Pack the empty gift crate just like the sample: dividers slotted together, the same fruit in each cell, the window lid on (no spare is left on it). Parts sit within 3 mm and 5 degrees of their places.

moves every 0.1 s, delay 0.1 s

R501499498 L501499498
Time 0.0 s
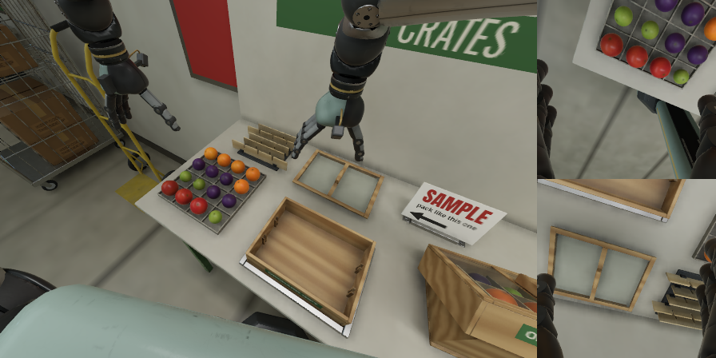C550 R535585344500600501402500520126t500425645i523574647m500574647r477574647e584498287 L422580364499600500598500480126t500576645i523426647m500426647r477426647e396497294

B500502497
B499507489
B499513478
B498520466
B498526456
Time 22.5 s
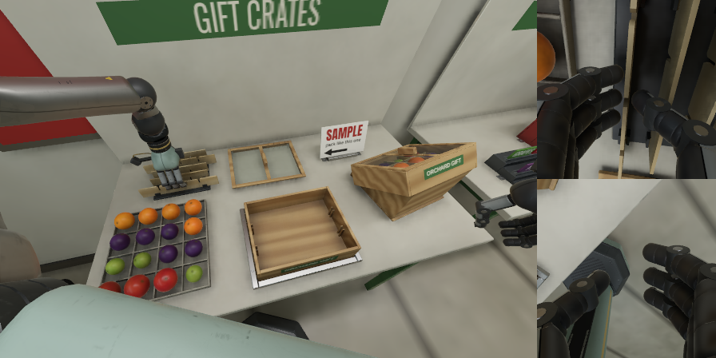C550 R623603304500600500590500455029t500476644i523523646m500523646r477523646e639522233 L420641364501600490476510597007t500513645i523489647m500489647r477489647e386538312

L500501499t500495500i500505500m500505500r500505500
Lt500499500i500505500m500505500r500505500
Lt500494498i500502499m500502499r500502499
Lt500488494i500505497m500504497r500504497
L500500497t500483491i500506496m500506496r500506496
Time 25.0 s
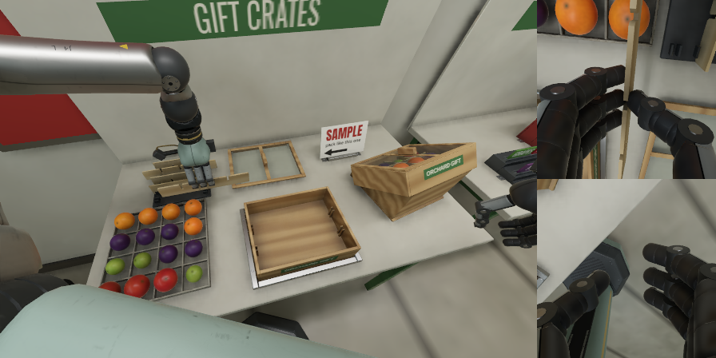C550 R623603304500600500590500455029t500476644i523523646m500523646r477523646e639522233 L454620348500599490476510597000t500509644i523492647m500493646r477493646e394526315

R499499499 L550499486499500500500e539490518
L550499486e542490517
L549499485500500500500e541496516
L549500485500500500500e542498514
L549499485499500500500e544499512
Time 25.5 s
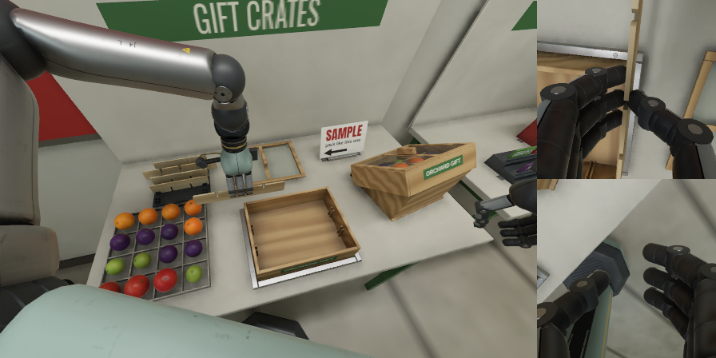C550 R623603304500600500590500455029t500476644i523523646m500523646r477523646e639522234 L481620340498599489477511597000t500509645i523493647m500493646r477493646e415522325

L549499485
L549499485
L547499486500501500500
L545499486
L536502488499500500500
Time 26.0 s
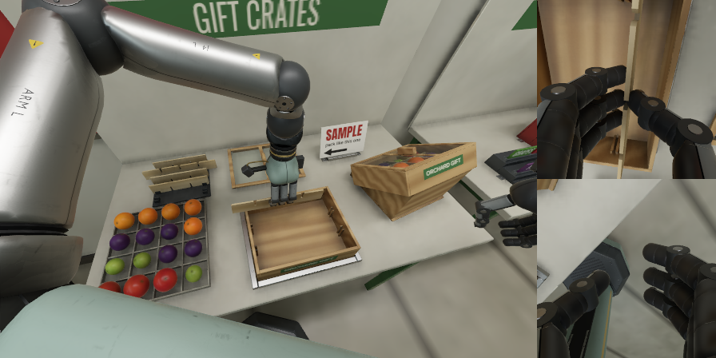C550 R623603304500600500590500455029t500476644i523523646m500523646r477523646e639522233 L508619333497599488477511597000t500509645i523493647m500493646r477493646e439522330

L523505492
L510505496
L503503498
hold
hold
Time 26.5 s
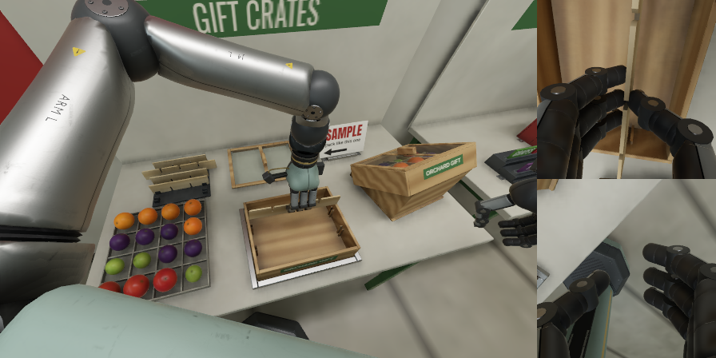C550 R622603304500600500590500455029t500476644i523523646m500523646r477523646e639522233 L518622330497599487477512597000t500509645i523493647m500493646r477493646e451525330

hold
hold
hold
L497499500
hold
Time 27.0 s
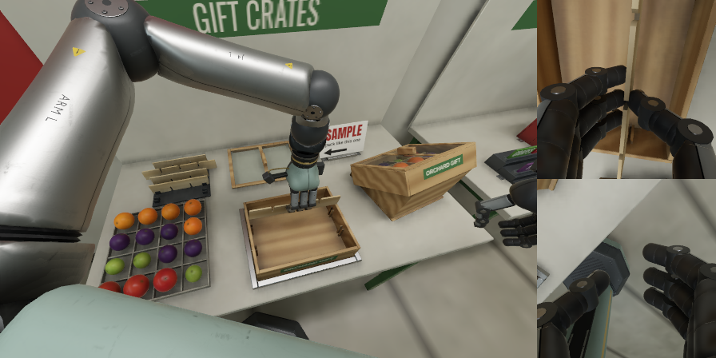C550 R622603304500600500590500455029t500476644i523523646m500523646r477523646e639522233 L518622331497599487477512597000t500509645i523493647m500493646r477493646e451525331

hold
hold
L498502500499499500500
L498505502497498500500
L498508502
L499509500
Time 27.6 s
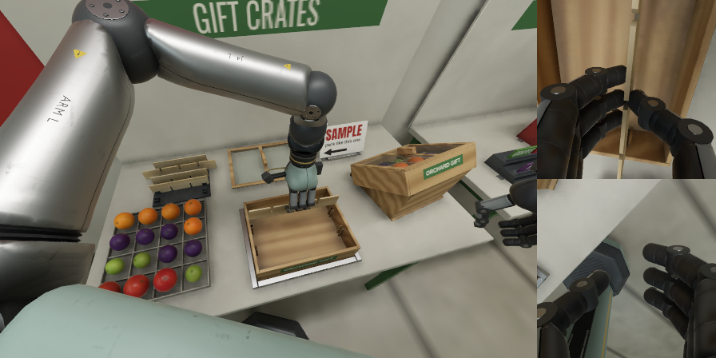C550 R622603304500600500590500455029t500476644i523523646m500523646r477523646e639522234 L517623331497599485475514596000t500509645i523493647m500493646r477493646e450526331

L501507499
L502505499
L500505499501500498500
L498507499501500496500e492504502
L497509500501500496500e493504502
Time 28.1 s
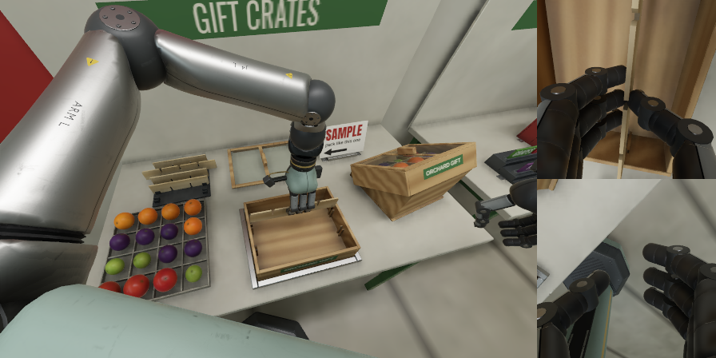C550 R622603304500600500590500455029t500476644i523523646m500523646r477523646e639522234 L518627331498599485475514596000t500509645i523493647m500493646r477493646e451529332

L497510499
L497512499500500499500
L498513499
L498515499
L498516499
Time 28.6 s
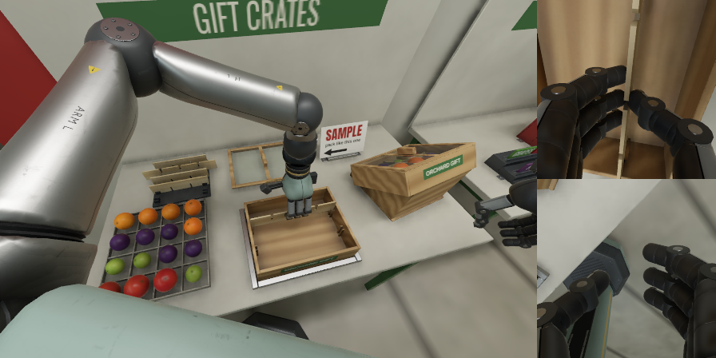C550 R622603304500600500590500456029t500476644i523523646m500523646r477523646e639522234 L517634331502599485476515596000t500509645i523493647m500493646r477493646e448532333

L498516499
L499515499
L499511499
L499507500
hold
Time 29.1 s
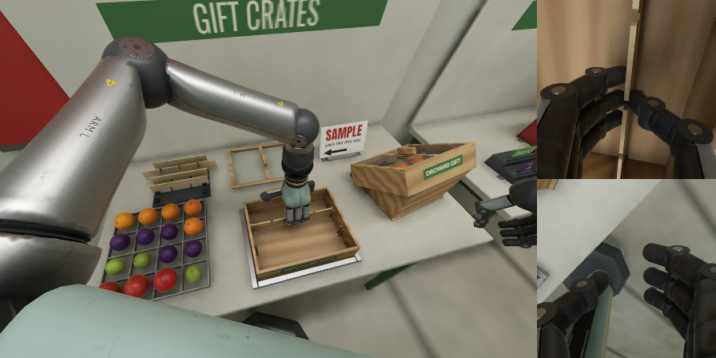C550 R622603304500600500590500455029t500476644i523523646m500523646r477523646e639522233 L517642331502599485476515596000t500509645i523493647m500493646r477493646e450538334

L498500499
L498500499i500510495
hold
Lt500490495i500508496m500506497r500506497
Lt500496498i500503499m500502499r500502499
L499499499t500501500i500499500m500499500r500499500
hold
Lt500501500i500499500m500499500r500499500
L499499499t500501500i500499500m500499500r500499500
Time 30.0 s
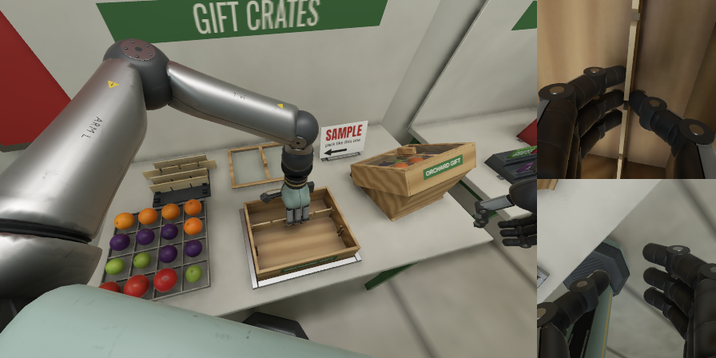C550 R622603304500600500590500455029t500476644i523523646m500523646r477523646e639522234 L517643331502599485476515596002t500511645i523491647m500491647r477491647e450538334

L499497499t500503500i500497500m500497500r500497500
L499488499t500507500i500493500m500494500r500494500
L498477500t500510500i500491500m500491500r500491500
L494467502t500507500
L487463506
L472476513e476482495
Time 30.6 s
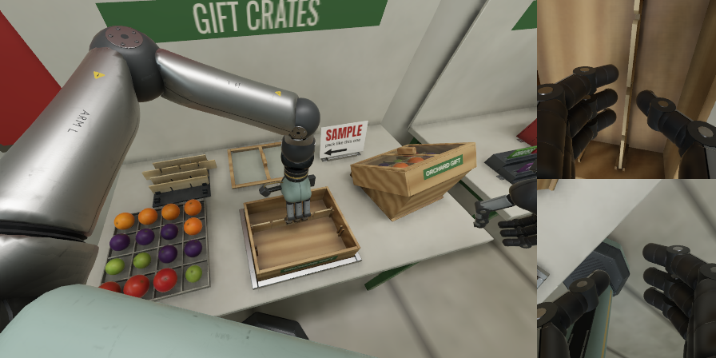C550 R622603304500600500590500455029t500476644i523523646m500523646r477523646e639522233 L516634332502599486476514596018t500519645i523483647m500483647r477483647e447533333

L458492521501500500500t500501500
L452499524
L452500524
L453500523501500500500
L452499524e470496492
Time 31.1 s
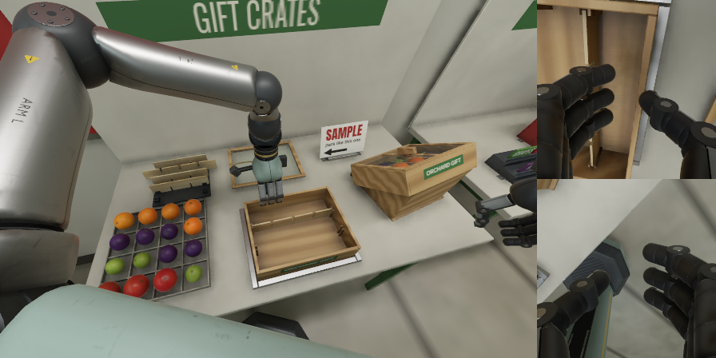C550 R623603304500600500590500456029t500476644i523523646m500523646r477523646e639522233 L496627342502599486476514596022t500521645i523481647m500481647r477481647e429528331

L453499523501500501500
L453499523501500501500
L452500524
L453500524501500500500
L452499524
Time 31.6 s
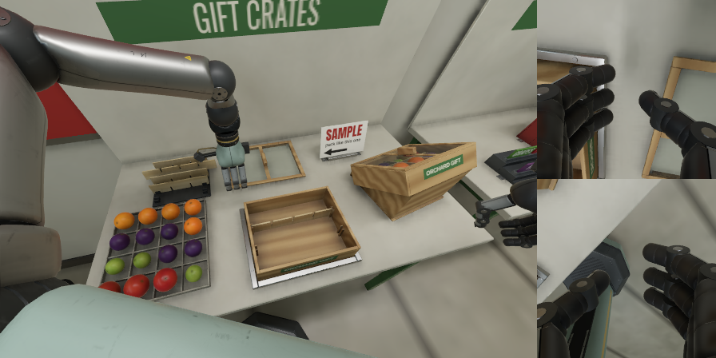C550 R623603304499600500590500455029t500476644i523523646m500523646r477523646e639522233 L470627356502599487476513596022t500521645i523481647m500481647r477481647e412527326

L452499524501500501500e484498492
L453500523e489498494
L453499524502500500500
L453499524
L453500523
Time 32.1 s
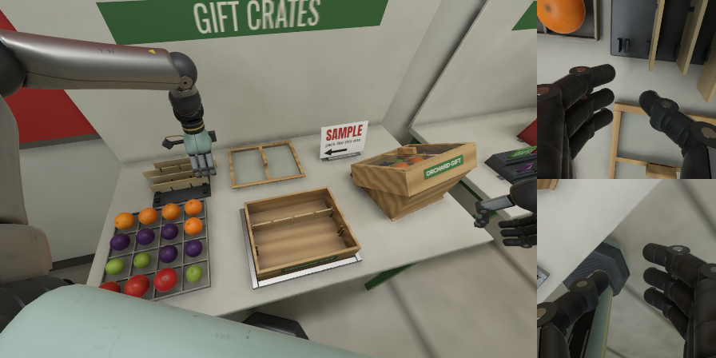C550 R623603304500600500590500455029t500476644i523523646m500523646r477523646e639522233 L445628369502599489476511596022t500521645i523481647m500481647r477481647e403527321

L453500523501501501500
L454501523
L460506520e502513505
L467513516
L479518509
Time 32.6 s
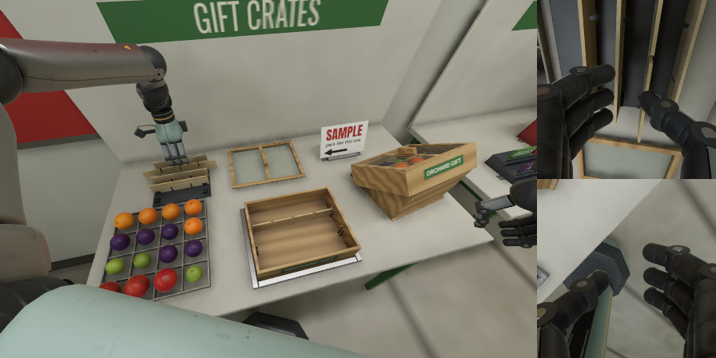C550 R623603304500600500590500455029t500476644i523523646m500523646r477523646e639522233 L420629382502599490477510597022t500521645i523481647m500481647r477481647e401531321

L492517503e500517504
L498510500501499500500
hold
L500499499501500500500
hold
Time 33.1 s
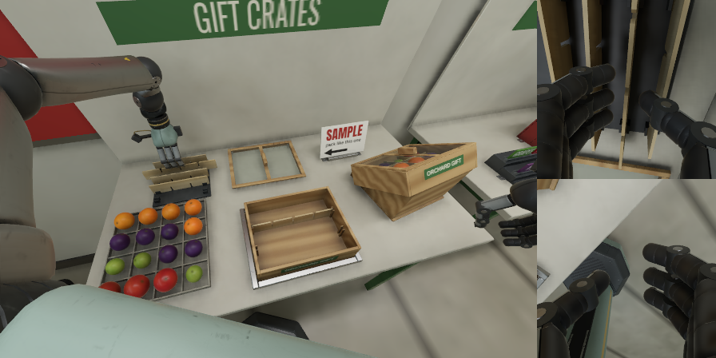C550 R623603304500600500590500455029t500476644i523523646m500523646r477523646e639522233 L414636385502599490476510597022t500521645i523481647m500481647r477481647e401537323

L500500499t500498500i500503500m500502500r500502500
L501506498t500495500i500506500m500505500r500505500
L501512498t500495500m500505500r500505500
L500513498500501501500t500495500i500506500m500505500r500505500
L500510498t500495500i500506500m500505500r500505500
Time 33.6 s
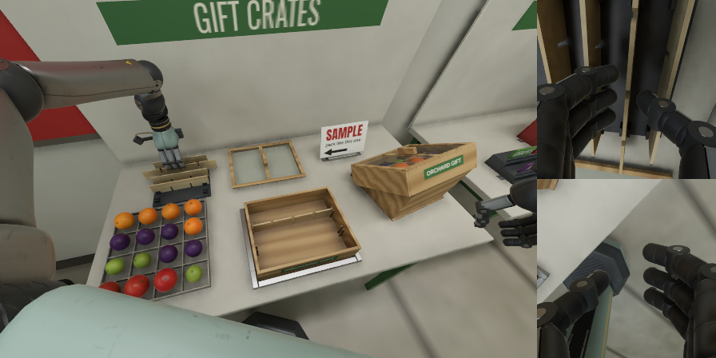C550 R623603304500600500590500455029t500476644i523523646m500523646r477523646e639522233 L415638385502600491476510597015t500517645i523486647m500485647r477485647e400539323

L500506499501500500500t500495500i500506500m500505500r500505500
L500503499t500495500i500506500m500505500r500505500
Lt500495500i500505500m500505500r500506500
Lt500497500i500502499m500506500r500506500
Lt500497498i500504498m500501499r500501499
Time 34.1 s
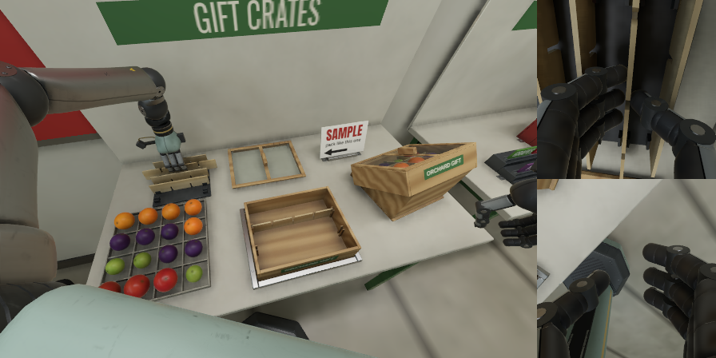C550 R623603304500600500590500455029t500476644i523523646m500523646r477523646e639522233 L415642384501600491477509597002t500511645i523492648m500492647r477492647e400540323

Lt500491496i500507497m500503498r500503498
Lt500485492i500509496m500506496r500505496
Lt500484493i500510496r500507497
L500499498t500485493m500507497r500507497
L500499497i500511495
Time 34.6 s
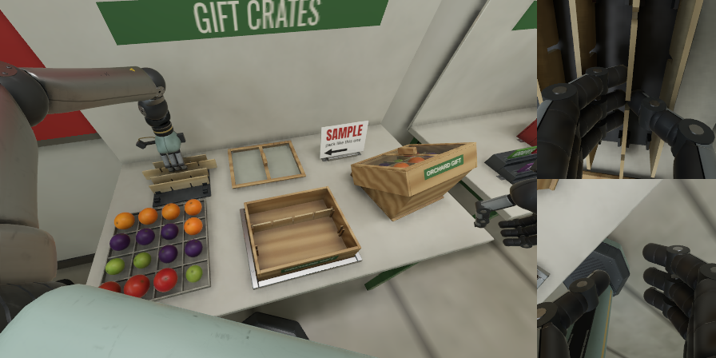C550 R623603304500600500590500455029t500476644i523523646m500523646r477523646e639522233 L415642384501600491477509597000t500510644i523493647m500493646r477493646e400540323

L500499496
L501499495
L501499495
hold
L500498499
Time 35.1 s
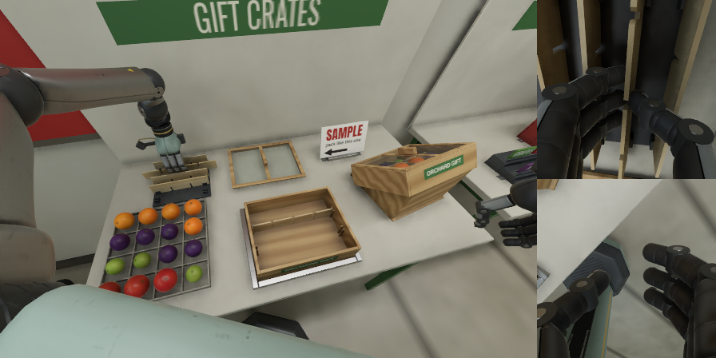C550 R623603304500600500590500455029t500476644i523523646m500523646r477523646e639522233 L415642383501600491477509597000t500509644i523493647m500493646r477493646e399540322

L499496500
L499489500
L499480500
L500467499
L502458497
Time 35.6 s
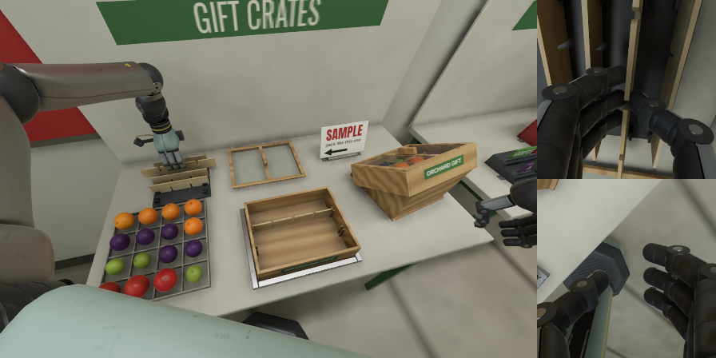C550 R623603304500600500590500455029t500476644i523523646m500523646r477523646e639522233 L415637383501600491477509597000t500509644i523493647m500493646r477493646e399538322

L513460490
L525468482
L535482476499500501500
L541494472e503492499
L544499471
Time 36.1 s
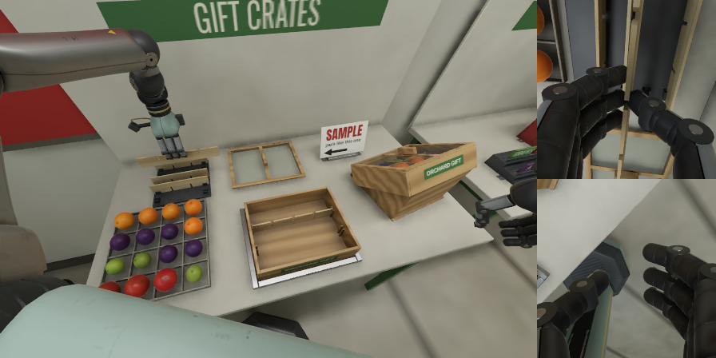C550 R623603304500600500590500455029t500476644i523523646m500523646r477523646e639522233 L425620377501600491477509597000t500509644i523493647m500493646r477493646e396529318

L545499470499500500500e508491502
L544499470e513489504
L544499469499500500500e514493506
L544500469e516497508
L544500470499500500500
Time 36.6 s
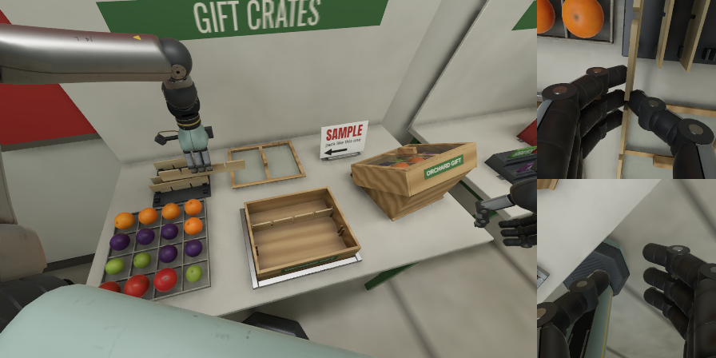C550 R623603304500600500590500455029t500476644i523523646m500523646r477523646e639522233 L450620361499600490477509597000t500509644i523493647m500493646r477493646e400525319

L544499471
L544499470
L543500470499500500500
L543499470
L544499470e534497511
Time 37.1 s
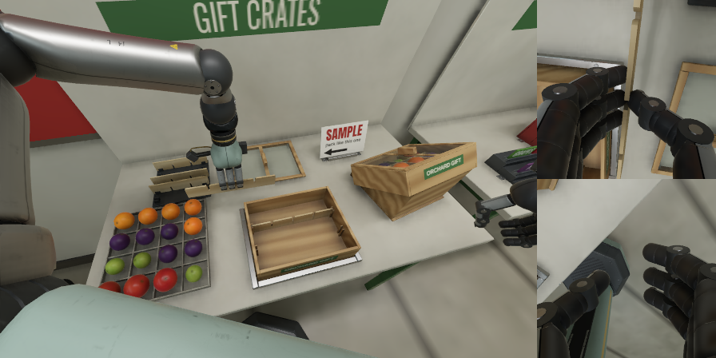C550 R623603304500600500590500455029t500476644i523523646m500523646r477523646e639522233 L474620345498599490476510597000t500509644i523494647m500493646r477493646e412524324

L544499470499501500500e536496510
L543500470e538499509
L543500470499500500500
L543499470
L543499470
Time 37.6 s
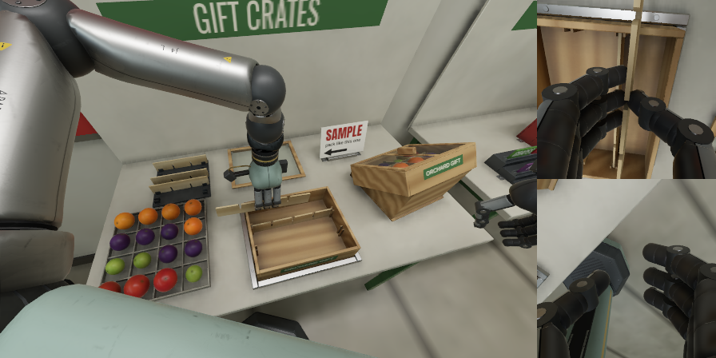C550 R623603304500600500590500455029t500476644i523523646m500523646r477523646e639522234 L499620330497599489477510597000t500509644i523494647m500493646r477493646e432523329

L541499471500500500500
L537500474499500500500
L527503481e530502498
L515506488
L505504494
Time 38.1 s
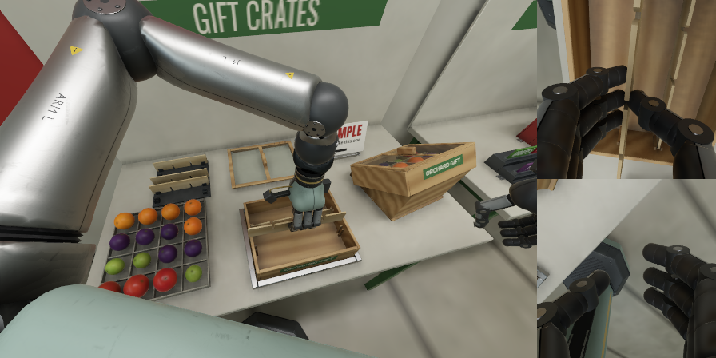C550 R622603304500600500590500455029t500476644i523523646m500523646r477523646e639522234 L520621316496599488477511597000t500509644i523494647m500493646r477493646e452524330

hold
hold
hold
L500502500499499500500
L500505501498498500500
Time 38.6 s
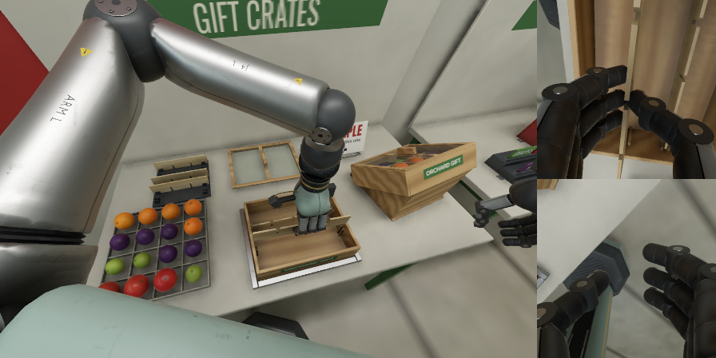C550 R622603304500600500590500456029t500476644i523523646m500523646r477523646e639522234 L521622315497599488477511597000t500509644i523494647m500493646r477493646e455525330

L500507500498498500500
L500508500
L500507500
L501505500
L500505499501500498500
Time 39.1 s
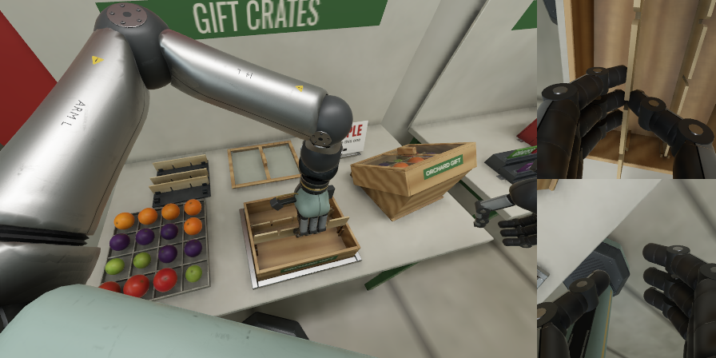C550 R622603304500600500590500455029t500476644i523523646m500523646r477523646e639522234 L522626315497599485474514596000t500509644i523494647m500493646r477493646e455528331

L498507499501500496500
L497509499501500496500
L497510499501500497500
L497512499
L498513498
